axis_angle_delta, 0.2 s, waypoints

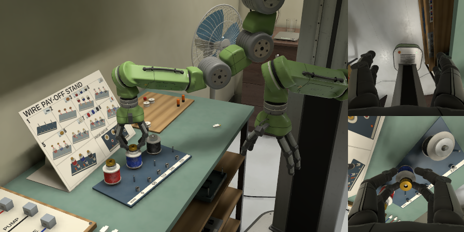R 497 -429 92, 0 1 -100, -77 64 0, 35, tips 18 -25 146, 18 26 146, -18 19 145, -18 -20 146. L 388 35 171, 0 0 -100, 0 -100 0, 126, tips 18 74 147, 18 -74 147, -18 -74 147, -18 74 147. Base. Camera 1205 430 748, -65 -61 -45, -67 74 -3

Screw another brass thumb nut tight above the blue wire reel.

right position: 0.0 0.0 0.2; rotation: 0.68 -0.44 0.58 0.1; gripper: 3.5; thumb: 0.0 0.0 0.0; index: 0.0 0.0 0.0; middle: 0.0 -1.6 -0.6; ring: 0.0 1.7 -0.7
left position: 0.0 0.0 0.0
